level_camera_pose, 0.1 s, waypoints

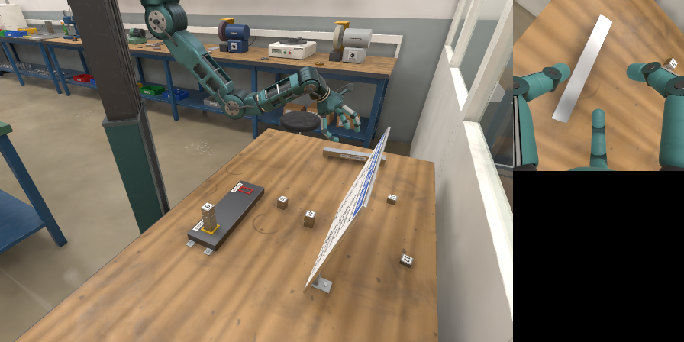R 315 415 893, 57 79 -21, -33 -1 -94, 74, tips 0 -45 153, 39 23 152, -39 22 153. Base. Camera 540, -1 55 84, 100 1 0
R579604473557579479467499406074t500500500i500500500m500500500 B500500500

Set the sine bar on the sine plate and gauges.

R579604474557580479466499406074i501500500 B501500500
